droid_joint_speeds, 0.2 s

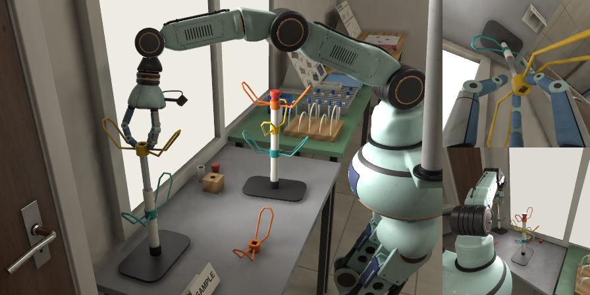R joints -19 51 42 13 73 -62, 649 287 358, 8 28 -96, 19 94 29, 35, tips 0 -25 147, 23 13 147, -22 13 146. Torso joints 305. Base. Camera 249 1286 830, 18 -89 -43, -98 -18 -4

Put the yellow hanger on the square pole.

[0.13, -0.19, 0.69, 0.47, -0.64, -0.42, 0.86, 0.000, 0.000, 0.000, -0.005, -0.005, -0.003, 0.000, 0.000, 0.000, 0.000, 0.000, 0.000, 0.00]
